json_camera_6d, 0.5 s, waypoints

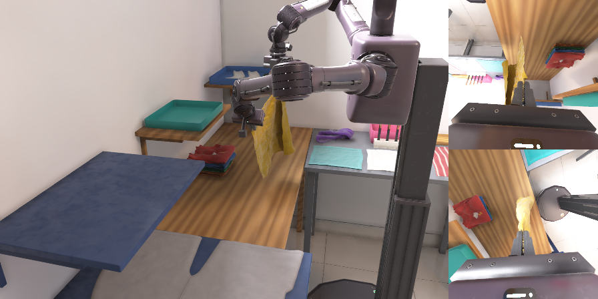R 223 -269 1596, 4 92 39, 84 18 -51, 2. L 110 -87 1462, 25 34 91, -94 -13 30, 2. Base. Camera 1624, -3 -92 -39
{"right": {"position": [0.223, -0.269, 1.596], "rotation": [0.541, -0.344, 0.768, 0.840, 0.181, -0.511], "gripper": 0.002}, "left": {"position": [0.110, -0.087, 1.462], "rotation": [-0.219, 0.933, -0.285, -0.944, -0.129, 0.303], "gripper": 0.002}, "base": [0.000, 0.000, 0.000]}

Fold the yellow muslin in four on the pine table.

{"right": {"position": [0.225, -0.267, 1.595], "rotation": [0.503, -0.352, 0.789, 0.863, 0.165, -0.477], "gripper": 0.000}, "left": {"position": [0.109, -0.089, 1.457], "rotation": [-0.233, 0.924, -0.304, -0.942, -0.136, 0.308], "gripper": 0.005}, "base": [0.000, 0.000, 0.000]}
